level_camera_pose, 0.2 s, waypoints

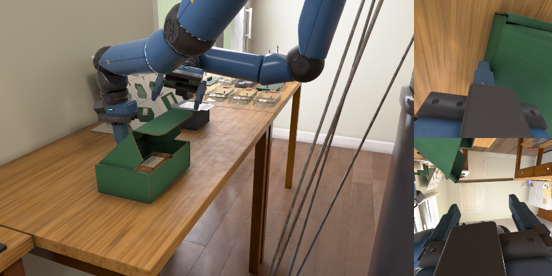R -75 224 846, -15 31 -94, 98 19 -10, 94. L -224 366 888, 7 100 -2, 93 -7 -36, 0. Base. Camera 439, 0 36 93, 100 0 0
R481556461485531406598519490094 L444592472507600498593493464000 B500500500

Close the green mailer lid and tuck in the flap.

R479563462486530406598517491094 L444591472507600498593493463000
